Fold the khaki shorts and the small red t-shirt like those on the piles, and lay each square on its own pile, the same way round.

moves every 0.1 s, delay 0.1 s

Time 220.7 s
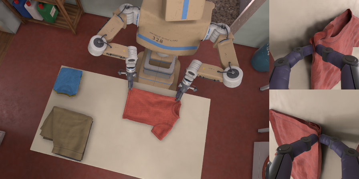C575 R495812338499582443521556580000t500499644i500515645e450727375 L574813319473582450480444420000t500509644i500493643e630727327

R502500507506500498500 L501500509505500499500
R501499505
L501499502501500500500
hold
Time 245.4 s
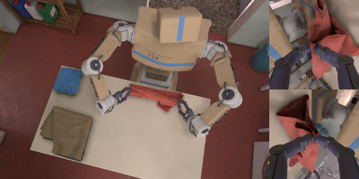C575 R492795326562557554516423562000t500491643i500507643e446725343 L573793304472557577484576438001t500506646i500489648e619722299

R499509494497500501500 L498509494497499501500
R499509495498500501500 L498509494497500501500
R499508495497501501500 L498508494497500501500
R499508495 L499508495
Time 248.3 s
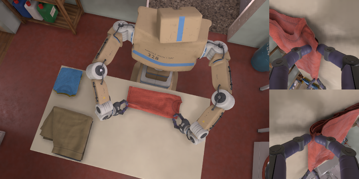C575 R487812305557575532521448583020t500480645i500517645e451732339 L568811284466576555479551417023t500521646i500482646e614731298

R500499499t500495501i500508502 L499498499t500504500i500494500
R500499499i500502500 L500499499
R500499499t500501500 L500499499
R500499499i500499500 L500499499
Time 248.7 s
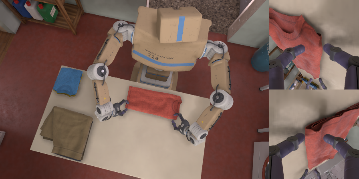C575 R487812304557575532521448583033t500475646i500525647e452732338 L567811282466576555479551417032t500525646i500476646e612731298

hold
R500498501 L500499501
hold
hold
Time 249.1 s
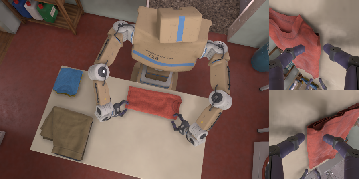C575 R487812303557575533521449583032t500475646i500524647e453733338 L567811282466576555479551417032t500525646i500476646e611732298

hold
R500494502498500501500 L501493501498500501500
R499488501495500502500 L502487500495500502500
R498482501493500503500 L503482500492500502500
R497479502491500504500 L504478501491500502500
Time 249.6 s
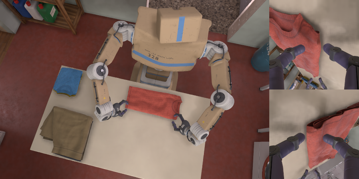C575 R486809303556578529522453586032t500475646i500524647e449728340 L567808281465578552478547414032t500525646i500476646e617727298

R497477503490500504500 L505477501490501501500
R497476504490499505500 L505477502489501500500
R497476505490499506500 L505477503489501499500
R498477506490499505500 L505478504489501499500
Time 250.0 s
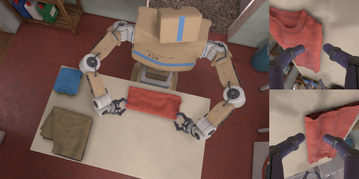C575 R485800303549585517524468592032t500475646i500524647e440719348 L569799280464585539477532408032t500525646i500476646e628718301

R498481506492499504500 L504482505491501500500
R498485506495499503500 L504486504493501500500
R499491504497499502500 L503492503
hold
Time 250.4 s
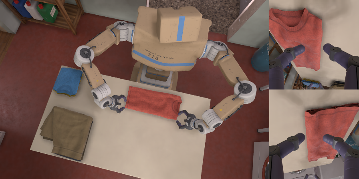C575 R484793305544589509525478595032t500475646i500524647e436715352 L571793281465589529476521405032t500525646i500476646e633714303

R501499501500500500500 L500499501
R501499501
hold
B498497506
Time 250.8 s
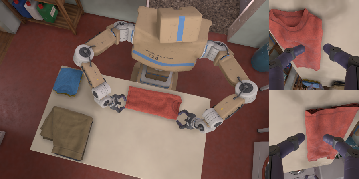C575 R484793305544590508524479595032t500475646i500524647e436715353 L571792281465589529475521405032t500525646i500476646e633713304

B495493516
B493488528
B490483539
B487478549
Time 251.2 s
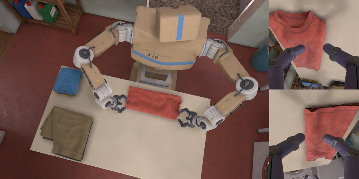C575 R486793304543590511518479596032t500475646i500524647e436715348 L575792286463589527481521404032t500525646i500476646e636713315

B485474556
B483470565
B481468570
R499499501 B481467574
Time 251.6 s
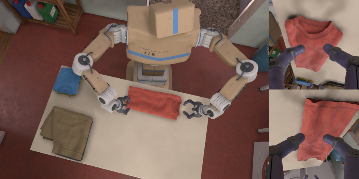C575 R493793303540590518501479598032t500475646i500524647e436715336 L584792301459589519499521402032t500525646i500476646e639713342

B480465578
B480465577
B480464578
B481466575
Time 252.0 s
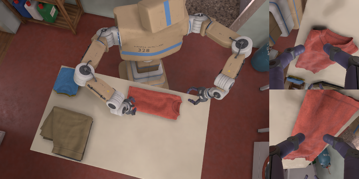C575 R503793303535590527478479595032t500475646i500524647e439715322 L591792322455589509522521405032t500525646i500476646e636713375

B482468571
B484472562
B485475554
B487479546
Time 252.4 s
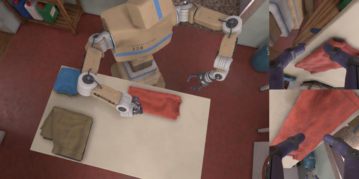C575 R511793305529590534459479589032t500475646i500524647e445715312 L594792342454589500541521411032t500525646i500476646e627713401

B490483537
B493489526
B496494514
hold
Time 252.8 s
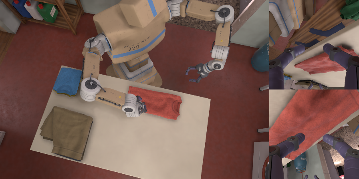C575 R514793307525590537451479584032t500475646i500524647e448715307 L593792352455589496549521415032t500525646i500476646e622713411

hold
hold
hold
hold
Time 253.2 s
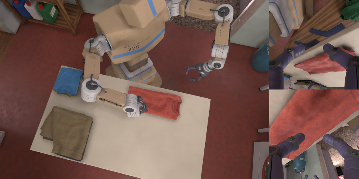C575 R515793307525590537450479584032t500475646i500524647e447715307 L593792352455589496549521416032t500525646i500476646e622713411

R502499500498497500500t500493500i500507500 L491499494499497499500t500507500i500493500
R505499498496493501500 L482499486498493499500
R507499496494490501500 L473499481496490499500
R509499496492488501500 L467499477495488498500
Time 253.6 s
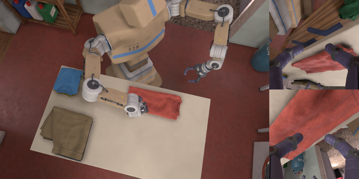C575 R516793306522591535445482581043t500469646i500529647e453713309 L588793347456589491555519419044t500531646i500470646e622715410

R509499496491487501500 L464499477495487498500
R509500495491487501500 L464500477495487498500
R509501496492487501500 L466501480494487498500
R509501497491487501500 L466501482494487498500
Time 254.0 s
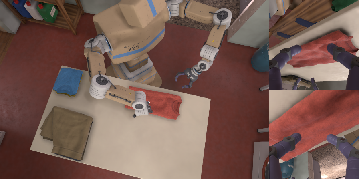C575 R520793303514595527430490571046t500468646i500531647e463710312 L573793337462590477570511430046t500531646i500469646e618717404

R509501498491487501500 L467501485495487499500e486502483
R509501498491486501500 L467502486495487498500
R508502498492487501500 L469503489495487498500
R508503499492487501500 L468504491495487498500
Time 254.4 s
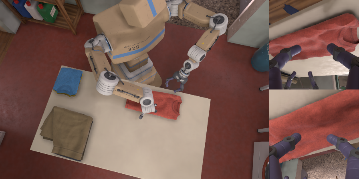C575 R524794301508598517417497556046t500468646i500531647e471708316 L559794330471588463583504444046t500532646i500469646e611718396

R508505499492487501500e518503507 L469505493495487499500
R508508499492487502500e518507506 L469509495496487499500
R507516500493488502500e518512504 L471516497497487500500
R507522501494488502500e517518502 L472523499497487501500
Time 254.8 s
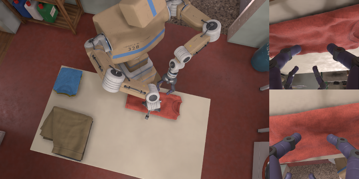C575 R528798300503600507408500539046t500468646i500531647e478710318 L546798326481586453592500461046t500532646i500469646e600720387

R506522501495489501500 L477522500498489501500
R504517501496492501500 L483517501499493500500
R502509501497496501500 L490509502499496500500
hold
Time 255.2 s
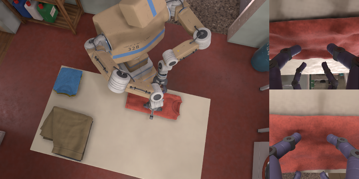C575 R530807299500600501403500526046t500468646i500531647e481714319 L538807326486585449597500474046t500532646i500469646e592725382

hold
hold
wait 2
L500499501
L501499500
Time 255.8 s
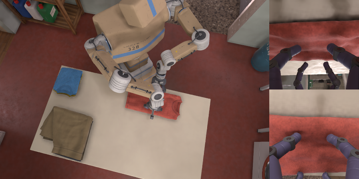C575 R530807299500600500403500525046t500468646i500531647e482715319 L537807326487585449597500475046t500532646i500469646e591726382

hold
hold
hold
R500502501 L499502502
R500506501 L499505502
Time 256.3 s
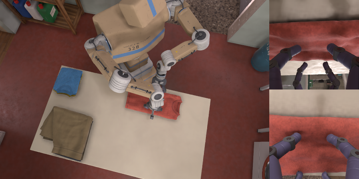C575 R530807299500600500403500525046t500468646i500531647e482715319 L537808326487585449597500475046t500532646i500469646e592726382

R500509502500499499500e501513496 L500509502
R500511502e500514495 L500511502
R499510501e503511498 L499510502
R500507501e504508500 L499507501
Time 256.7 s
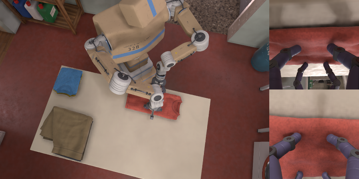C575 R530812299501600500403500524046t500468646i500531647e482719317 L537812326487585449597500475046t500532646i500469646e591729381

R500503502e503506500
hold
hold
R499499501
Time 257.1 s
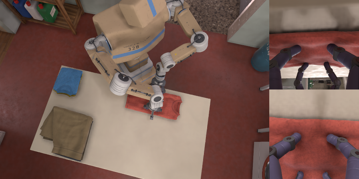C575 R531814299501600500403501524046t500468646i500531647e482720317 L537814326487585449597500475046t500532646i500469646e591730381

hold
R499500501 L499500501
R499501501
R499502501 L500501500
R500501501 L500501500
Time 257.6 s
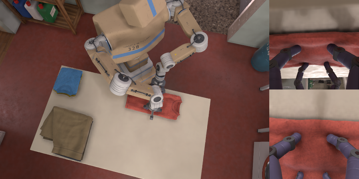C575 R530814299501600500403501524046t500468646i500531647e482720317 L537814326487585449597500475046t500532646i500469646e591731381

R500501502 L499501500
R499502502 L499500500
R499502501 L499500500
L499501500
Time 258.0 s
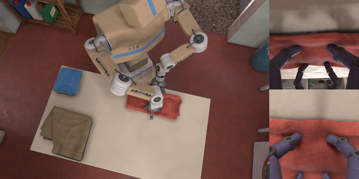C575 R530815299501600500403501524046t500468646i500531646e482721317 L537815326487585449597500475046t500531646i500469646e591731381

Ri500501500 L500501500
L500500500
L500500500
L499501500i500500501
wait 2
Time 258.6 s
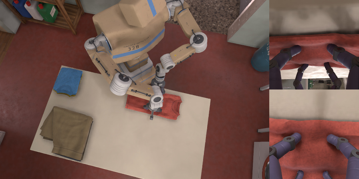C575 R531815299501600500403501524046t500468646i500531646e483721317 L537816325487585448597500475046t500531646i500469646e591732380

hold
Rt500505500i500496501 Lt500495500i500505500
hold
R499502502t500505500 L500501500t500495500i500505500
Rt500505500i500495500 Lt500495500i500505500
R500501502t500505500i500495500 Lt500495500i500505500
